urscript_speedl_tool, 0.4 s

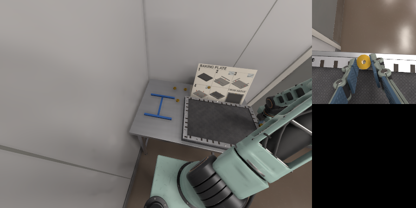R 696 619 311, 46 89 3, 8 -1 -100, 27. Base. Head 12 52. Camera 715, 0 79 62, 100 0 0

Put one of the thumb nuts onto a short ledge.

speedl(in_tool([-0.009, 0.000, 0.015, 0.00, 0.00, 0.00]), a=5)
rq_move(255)
set_base([0.000, 0.000, 0.000])
set_head([0.00, 0.00])
